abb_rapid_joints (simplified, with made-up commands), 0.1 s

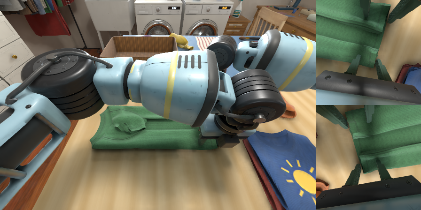R joints 129 33 -94 97 98 -91 -117, 523 -150 817, -9 0 -100, -1 100 0, 45. L joints 129 -12 -91 87 -92 89 -80, 408 -153 816, 10 1 -99, 1 -100 0, 44. Torso joints 275. Base. Camera 231 1 1173, 67 1 -74, 2 -100 0
T_ROB_R: MoveAbsJ [129.4,33.5,-93.5,97.1,98.1,-91.1,-117.4], v10, fine, tool0;
T_ROB_R: g_MoveTo 45.4;
T_ROB_L: MoveAbsJ [128.9,-12.0,-91.3,86.9,-92.1,89.3,-80.4], v10, fine, tool0;
T_ROB_L: g_MoveTo 44.4;
Set_torso [274.9];
Set_base [0.0,0.0,0.0];

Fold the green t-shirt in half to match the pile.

T_ROB_R: MoveAbsJ [129.1,32.9,-93.8,96.7,98.1,-91.2,-117.1], v40, fine, tool0;
T_ROB_R: g_MoveTo 42.7;
T_ROB_L: MoveAbsJ [128.5,-11.4,-91.4,87.3,-92.0,89.0,-80.5], v30, fine, tool0;
T_ROB_L: g_MoveTo 41.8;
Set_base [0.0,0.2,0.0];
